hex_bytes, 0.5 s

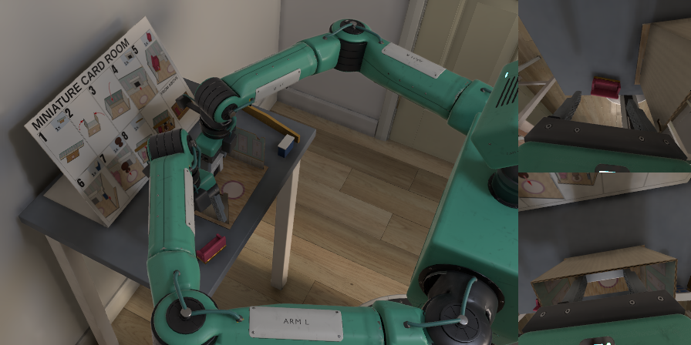R -85 1028 861, -7 100 4, 44 0 90, 65. L -96 1029 679, 27 93 -25, 68 0 74, 87. Base. Camera 1103, 1 78 63, 100 -2 0

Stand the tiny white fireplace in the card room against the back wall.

86F7FD93280981681D7FB800800800800800800368800800800
